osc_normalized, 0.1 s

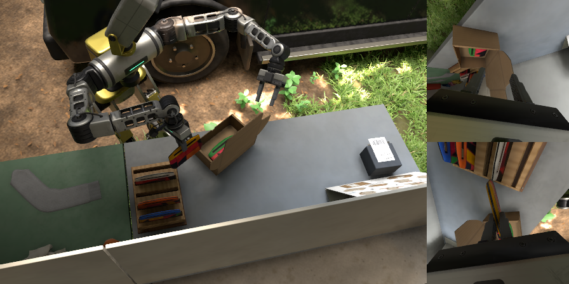R 493 -104 958, 29 -1 -96, -95 5 -29, 10. L 576 284 969, 33 -71 -63, 94 17 30, 55. Base. Camera 993 -538 2146, -32 39 -87, 72 70 5

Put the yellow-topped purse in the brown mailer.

[0.013, 0.143, -0.016, 0.001, -0.053, 0.001, 0.99, 0.000, 0.000, 0.000, 0.000, 0.000, 0.000, 0.00, 0.000, 0.000, 0.000]
